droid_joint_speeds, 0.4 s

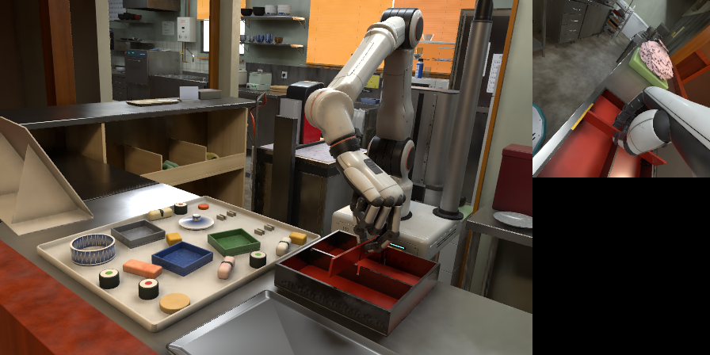R joints -4 3 119 21 70 -128, 475 153 1020, 6 -5 -100, -1 100 -5, 0, tips 21 55 176, 34 76 178, 8 76 177, -15 61 79, -31 59 72. Torso joints 531. Base. Camera 1295 524 1407, -75 -60 -28, -64 77 5

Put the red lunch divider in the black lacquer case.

[0.00, 0.10, -0.07, -0.05, 0.07, 0.03, 1.00, 0.000, 0.000, 0.000, 0.000, 0.000, 0.000, 0.000, 0.000, 0.000, 0.000, 0.000, 0.000, 0.000, 0.000, 0.000, 0.000, 0.000, 0.000, 0.000]
